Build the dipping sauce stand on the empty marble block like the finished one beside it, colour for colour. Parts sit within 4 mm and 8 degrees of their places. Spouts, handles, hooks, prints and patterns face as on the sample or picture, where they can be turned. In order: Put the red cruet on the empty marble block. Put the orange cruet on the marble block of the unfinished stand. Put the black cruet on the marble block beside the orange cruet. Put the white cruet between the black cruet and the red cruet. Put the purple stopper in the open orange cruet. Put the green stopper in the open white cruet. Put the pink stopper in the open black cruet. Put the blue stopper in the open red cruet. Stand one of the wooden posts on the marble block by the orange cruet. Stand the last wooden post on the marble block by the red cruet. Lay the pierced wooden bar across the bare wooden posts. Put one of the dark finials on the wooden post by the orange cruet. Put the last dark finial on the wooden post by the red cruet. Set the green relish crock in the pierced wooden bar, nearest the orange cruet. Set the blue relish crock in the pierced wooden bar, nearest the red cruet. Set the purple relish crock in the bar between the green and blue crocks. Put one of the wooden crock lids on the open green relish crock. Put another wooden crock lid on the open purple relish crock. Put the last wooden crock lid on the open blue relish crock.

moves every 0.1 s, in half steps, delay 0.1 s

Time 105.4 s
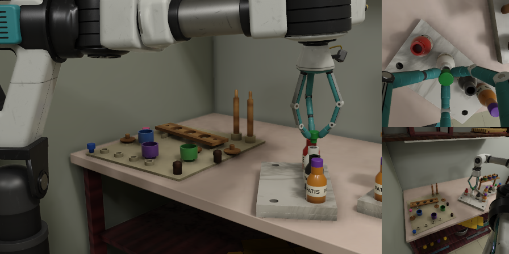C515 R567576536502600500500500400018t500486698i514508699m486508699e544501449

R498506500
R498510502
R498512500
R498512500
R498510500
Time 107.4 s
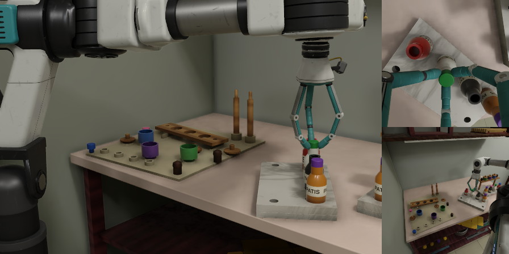C515 R567582536501600500500500400018t500487697i514508698m487509698e544501450

hold
R500512500
R500506500t500512496i483490494m517489494
Rt500504499i494497499m506496499
R498506500t500499500i501500500m500501500
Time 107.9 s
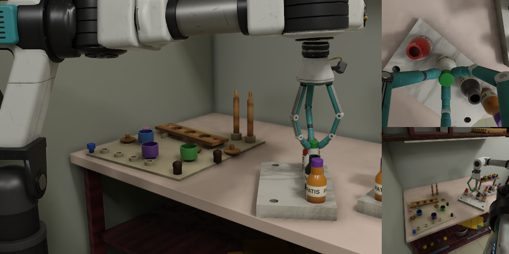C515 R567582536501600501500501400019t500486697i514508698m486509698e544500449

Rt500499500i501501500m499501500
Rt500498500i502501500m499501500
Rt500498500m499501500
Ri502501500m499500500
Ri501500500
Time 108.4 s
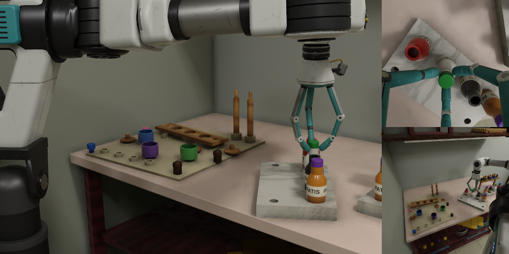C515 R567584536501600500500500400025t500483698i517510698m484511698e544500449

R498492500t500499500
R498476500t500497501i501501501m498501501
R496454499t500496501i502502501m497501501e500504500
R494432501t500496501e500504500
R491422505500498500500t500497501
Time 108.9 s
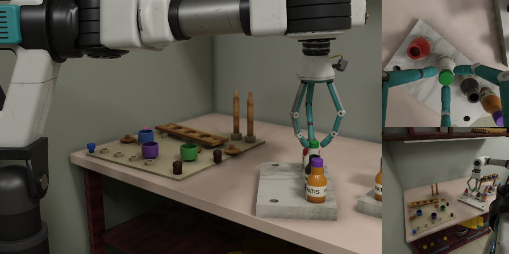C515 R567580536501600500500500400030t500479699i519511699m481511699e544500449

R479436517
R465458534500498502500m499500500
R441482561500498502500
R420496584500496502500
R406504600502496502500
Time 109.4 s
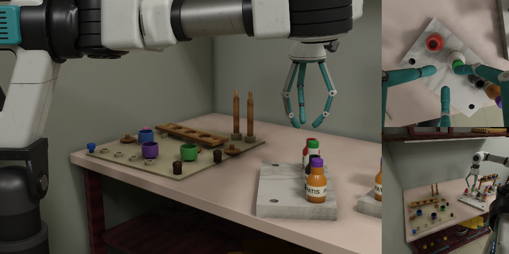C515 R560571544500600501501501400033t500477699i519511699m480512699e546501455

R398508609502496502500t500498500i502501500m498501500
R396512611502496502500
R394514611502496502500
R394514611502494502500
R394516609
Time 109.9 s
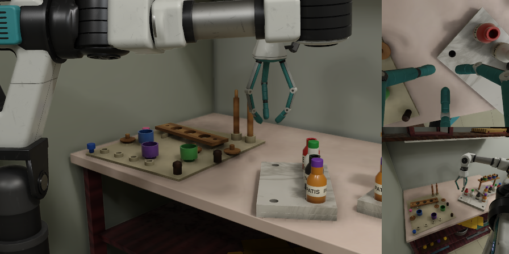C515 R540573565499600501504501400037t500475699i521512699m478513699e552505476

R394516609502496500500
R394516609502496500500
R394518609502496502500e495526628
R394518609504494503500
R394518609
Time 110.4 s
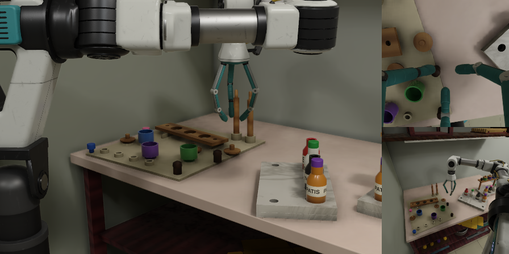C515 R522577585498600501507502400037t500475699i521512699m478513699e553511497

R394518609504494501500
R396518609
R396518609502496502500
R396518609502496502500
R395520607504496503500
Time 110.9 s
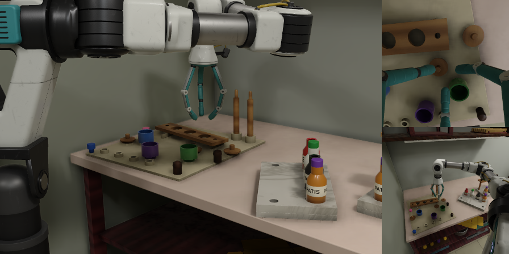C515 R500581609497600502511503401037t500475699i521512699m478513699e544516529

R395520607504496503500e436516614
R397520607504496501500
R396520609504496501500
R396520609504494501500
R396522609
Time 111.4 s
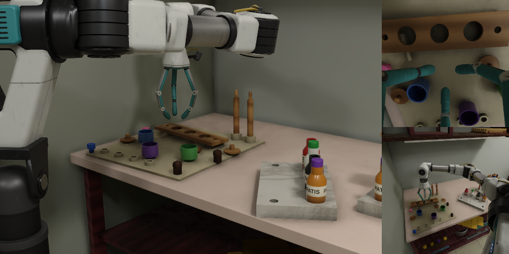C515 R482585628496600503513504401037t500475699i521512699m478513699e533518547

R397522607504496503500
R399522601504496503500
R409524593
R430528571504496501500
R456532544
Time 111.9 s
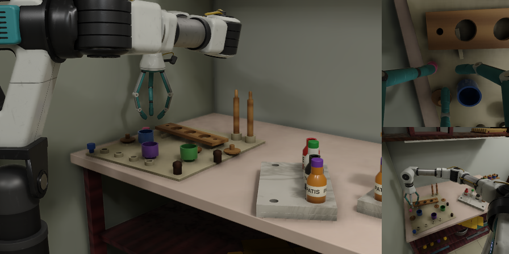C515 R462591650494600504516505401037t500475699i521512699m478513699e510521569

R477526521
hold
hold
hold
hold
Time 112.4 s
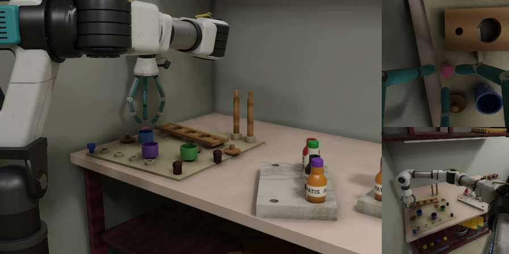C515 R459594653494600505517506402037t500475699i521512699m478513699e507523571

R497512495
R497528494
R497542494498500498500
R497544495
R496532497
hold
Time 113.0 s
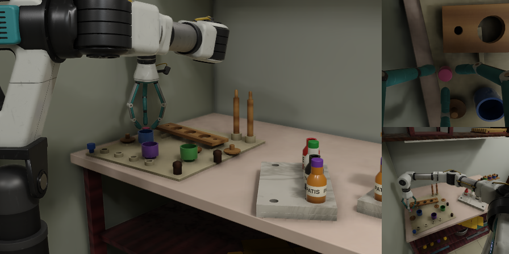C515 R459600652495600505517505402037t500475699i521512699m478513699e506526571

hold
Rt500503500i499499500m502499500
Rt500505500i497498500m504498500
Rt500505500
Rt500505500i497498500m504498500
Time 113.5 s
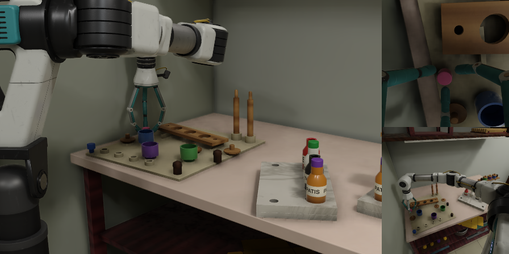C515 R459602652495600504517505402033t500478699i520512699m480512699e506526571

Rt500505500i497498500m504498500
Rt500505500i497498500m504498500
Rt500505500i497498500m504498500
Rt500501500i497498501m499500500
Rt500502499i498499499m502498499
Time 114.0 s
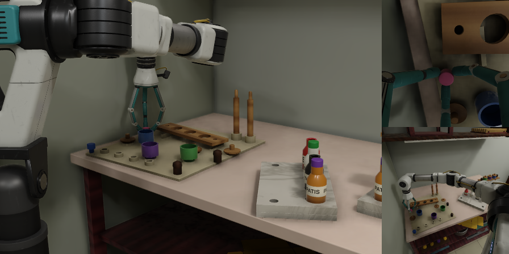C515 R459602652495600505517505402022t500485700i516509699m485509700e506526571

Rt500506497i493496497m508495497
Rt500509497i491495496m511493496
Rt500508498m510494497
Rt500507498
hold
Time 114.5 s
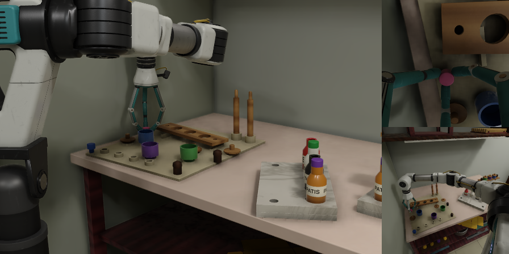C515 R459602652495600505517505402020t500486699i515509699m486509699e506526571

hold
R498476498500502500500t500510497i487492496m514492495
R498458498t500512496i484491494m516490494
R503442492500506500500m516490494
R510444483500508500500i484491494
